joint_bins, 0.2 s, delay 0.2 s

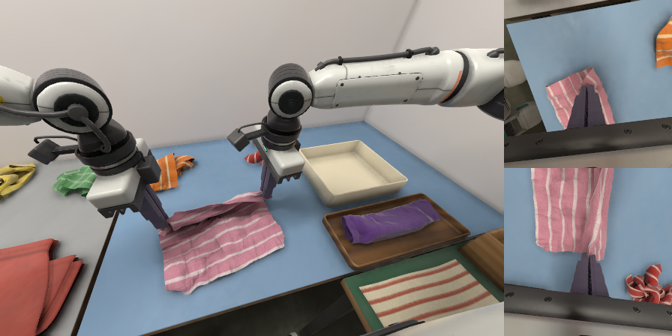R joints 110 39 -103 113 98 -79 -24, 436 -136 86, 12 5 -99, 99 10 13, 2. L joints 129 28 -124 110 -60 66 154, 407 110 96, 1 -5 -100, 100 -3 1, 2. Torso joints 222. Base. Head -15 42. Camera 151 -22 438, 72 -19 -67, -26 -97 0

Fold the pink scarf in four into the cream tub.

126 130 124 144 117 131 140 0 131 126 121 145 122 114 141 10 129 128 128 128 128 128
